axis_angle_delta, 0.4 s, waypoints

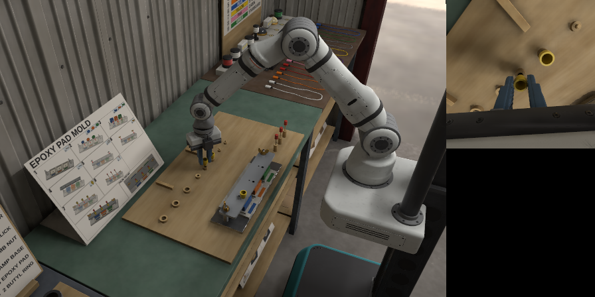R 597 143 54, -1 0 -100, -66 -75 0, 20. Base. Camera 96 1122 986, 31 -71 -63, -92 -40 0

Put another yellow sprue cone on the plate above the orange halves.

position: -6.2 1.6 5.0; gripper: 1.5
base: 0.0 0.0 0.0
